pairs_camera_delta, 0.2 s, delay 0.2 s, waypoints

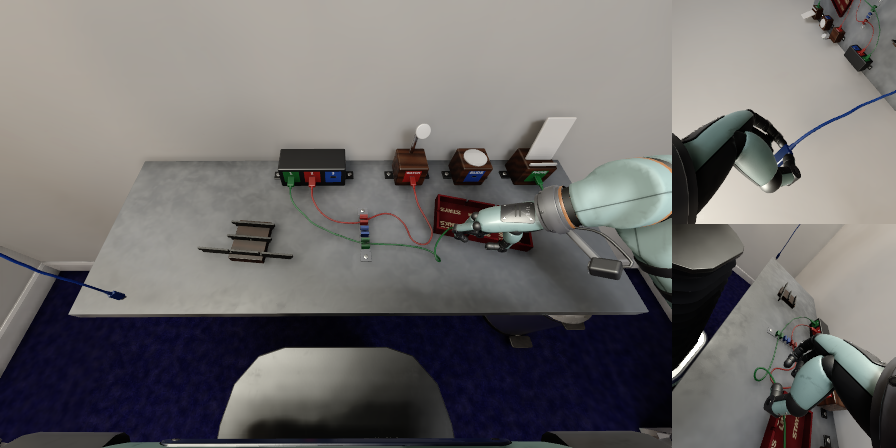R 243 35 451, 0 51 86, -94 -29 17, 16, tips 14 19 91, 14 60 92, 5 37 62. L -427 -248 -95, -44 -24 87, -84 45 -31, 5, tips 14 -26 90, 15 -50 91, 6 -38 53. Base. Head 0 50. Camera 514, 0 -51 -86

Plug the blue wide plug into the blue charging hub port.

R: position x=-1 y=+0 z=+0 rotation rx=+0.1 ry=-0.2 rz=-0.9 grip=+1 thumb thumb_x=+1 thumb_y=-1 thumb_z=+0 index index_x=+0 index_y=+0 index_z=+0 middle middle_x=+0 middle_y=+0 middle_z=+0 | L: position x=-2 y=+0 z=+0 rotation rx=+0.0 ry=-0.1 rz=-0.1 grip=-5 thumb thumb_x=+0 thumb_y=-9 thumb_z=-4 index index_x=+2 index_y=+11 index_z=-7 middle middle_x=+0 middle_y=+0 middle_z=+0 | base forward=+0 left=+0 turn_left=+0.0
